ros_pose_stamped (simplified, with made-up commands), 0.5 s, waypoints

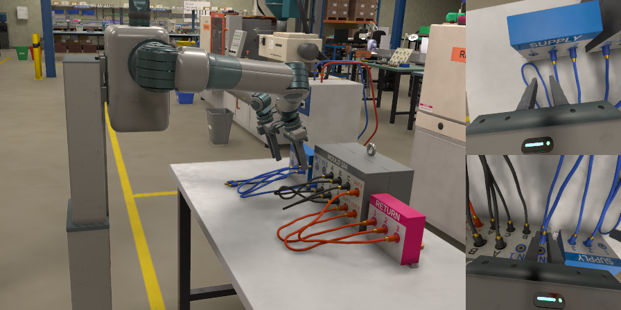R 696 152 986, 34 0 -94, -1 100 0, 17. L 668 362 966, 34 0 -94, 1 -100 0, 32. Base. Camera -98 -1466 1544, 29 92 -28, 96 -29 3
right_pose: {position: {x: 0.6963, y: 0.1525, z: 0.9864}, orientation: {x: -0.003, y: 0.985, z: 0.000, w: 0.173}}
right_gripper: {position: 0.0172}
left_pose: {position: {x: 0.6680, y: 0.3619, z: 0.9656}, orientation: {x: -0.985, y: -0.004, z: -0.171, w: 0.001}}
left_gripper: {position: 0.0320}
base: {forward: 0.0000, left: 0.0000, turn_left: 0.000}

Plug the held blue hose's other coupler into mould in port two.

right_pose: {position: {x: 0.7152, y: 0.1528, z: 0.9877}, orientation: {x: -0.003, y: 0.985, z: 0.000, w: 0.174}}
right_gripper: {position: 0.0003}
left_pose: {position: {x: 0.6677, y: 0.3623, z: 0.9656}, orientation: {x: -0.985, y: -0.004, z: -0.170, w: 0.001}}
base: {forward: -0.0003, left: 0.0000, turn_left: 0.000}
